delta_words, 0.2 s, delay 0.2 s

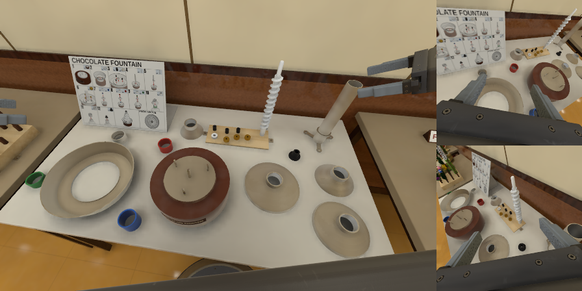R 366 252 401, -66 57 49, 59 0 80, 110. L -476 285 328, 55 61 57, 76 -7 -65, 84. Base. Camera 641, 0 78 62, 100 0 0

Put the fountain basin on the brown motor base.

R right 0 L left 75 down 87 away 9 tipnear 12 ccw 6 tipright 2 close 57
